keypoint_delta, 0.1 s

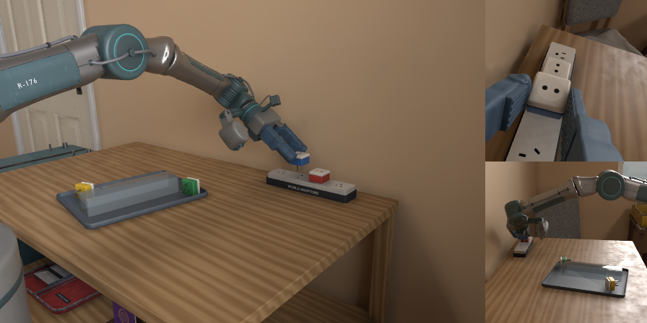R 116 285 1012, 61 59 -52, -65 0 -76, 37. Base. Camera 1152, -1 28 96, 100 2 0

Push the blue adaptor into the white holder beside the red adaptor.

R499502500477502474525502529 B500500500
